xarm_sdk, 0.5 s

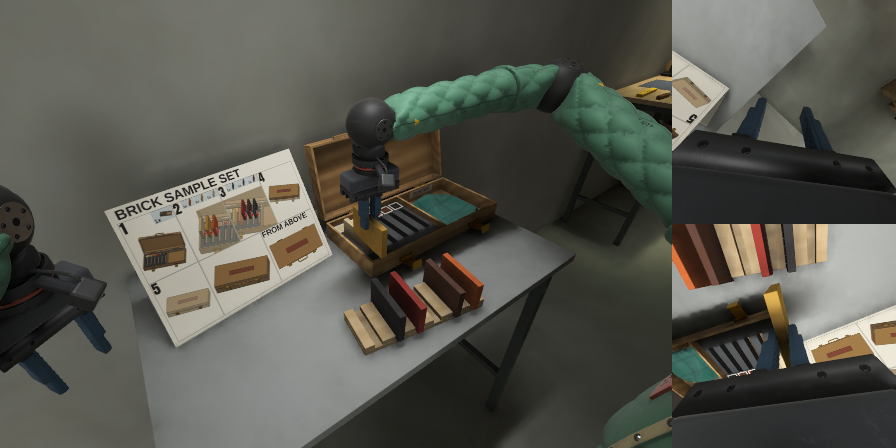R 657 12 180, 0 0 -100, 22 98 0, 14. L 651 532 213, 0 0 -100, -46 89 0, 48. Camera 242 434 577, 65 -52 -56, -65 -76 -5
right.set_servo_cartesian([656.6, 11.9, 179.9, -180.0, -0.1, 167.6])
right.set_gripper_position(105)
left.set_servo_cartesian([650.8, 531.9, 213.4, -180.0, -0.1, -152.5])
left.set_gripper_position(370)

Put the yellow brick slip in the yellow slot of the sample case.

right.set_servo_cartesian([738.4, -74.7, 170.3, -179.7, 0.1, 171.5])
right.set_gripper_position(0)
left.set_servo_cartesian([650.8, 531.9, 213.3, -180.0, -0.1, -152.5])
